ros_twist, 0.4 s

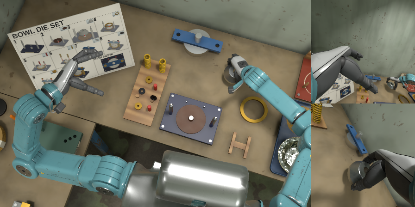R 614 -48 79, 1 0 -100, 87 50 0, 74, tips 15 1 125, 22 90 126, 4 90 125. L 335 362 460, 40 -75 -53, -92 -34 -22, 96, tips 15 12 123, 21 -106 124, 4 -106 125. Base. Camera 18 75 1489, 26 9 -96, 30 -95 -1

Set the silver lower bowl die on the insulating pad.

right_twist: {linear: {x: -0.189, y: 0.101, z: 0.049}, angular: {x: 0.01, y: 0.02, z: 0.00}}
right_gripper: {position: 0.059}
right_thumb: {thumb_x: 0.000, thumb_y: 0.000, thumb_z: 0.000}
right_index: {index_x: 0.000, index_y: 0.000, index_z: 0.000}
right_middle: {middle_x: 0.000, middle_y: 0.000, middle_z: 0.000}
left_twist: {linear: {x: 0.000, y: 0.000, z: 0.000}, angular: {x: 0.00, y: 0.00, z: 0.00}}
left_gripper: {position: 0.096}
left_thumb: {thumb_x: 0.000, thumb_y: 0.000, thumb_z: 0.000}
left_index: {index_x: 0.000, index_y: 0.000, index_z: 0.000}
left_middle: {middle_x: 0.000, middle_y: 0.000, middle_z: 0.000}
cmd_vel: {linear: {x: 0.000, y: 0.000}, angular: {z: 0.000}}
